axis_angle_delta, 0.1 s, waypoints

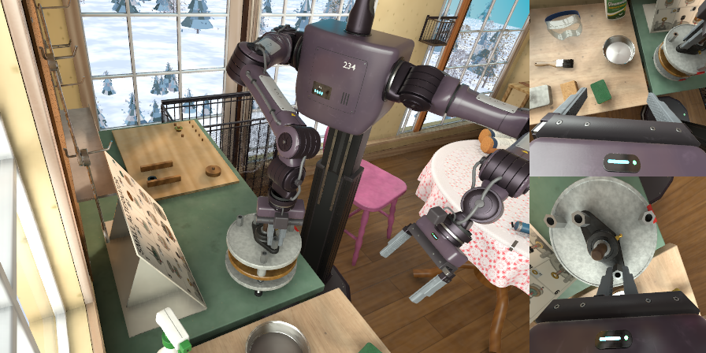R 511 97 170, 0 0 -100, -61 79 0, 16. L 492 393 258, 43 -36 -83, -64 -77 0, 110. Base. Camera 1116 415 836, -70 -43 -57, -59 80 11

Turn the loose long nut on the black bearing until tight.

right position: 0.0 -0.1 0.0; rotation: 0.00 0.00 -1.00 16.5; gripper: 2.6
left position: 0.0 0.0 0.0; rotation: 0.85 -0.53 0.02 0.4
base: 0.0 0.0 0.0
